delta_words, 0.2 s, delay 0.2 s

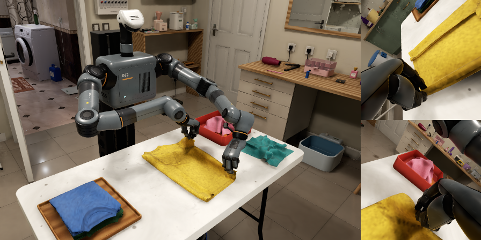R 68 647 1166, 7 99 8, 70 -11 71, 0, tips 17 43 120, 24 57 123, 6 56 122, -14 42 56. L 242 691 969, 15 99 -4, 60 -5 80, 0, tips 17 -41 122, 24 -56 124, 6 -54 124, -14 -43 56. Base. Camera 735, 2 43 90, 100 -4 0

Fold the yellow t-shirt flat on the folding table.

R left 34 up 1 near 32 tipaway 6 ccw 1 tipright 5t502507497i500495498m500498499r500499501 L left 18 up 5 near 18 tipaway 4 cw 1 tipright 6t501496499i500503499m500501499r500500500 B500500500
